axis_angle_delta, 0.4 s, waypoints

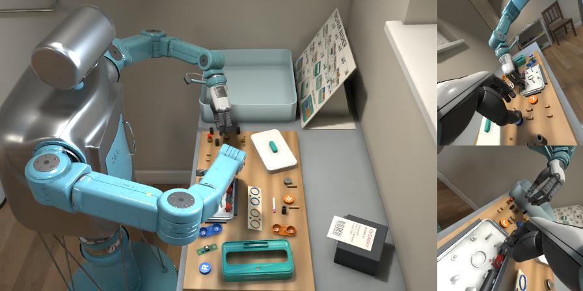R 450 34 59, 0 0 -100, 1 100 0, 0, tips 16 43 124, 24 50 125, 6 49 124. L 420 195 131, 0 -25 -97, -42 88 -23, 30, tips 15 -24 124, 23 -69 125, 6 -69 125. Base. Camera 514 -891 1067, -7 73 -68, 100 5 -5

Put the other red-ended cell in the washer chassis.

right position: -0.2 -1.1 2.0; rotation: -0.05 0.04 -1.00 6.9; thumb: 0.1 0.5 -0.3; index: -0.1 0.0 -0.1; middle: 0.0 0.1 -0.1
left position: 0.1 0.1 0.0; rotation: -0.51 0.86 0.03 0.1; gripper: 3.0; thumb: 0.0 0.0 0.0; index: 0.0 0.0 -0.1; middle: 0.0 0.0 0.0
base: 0.0 0.0 0.0
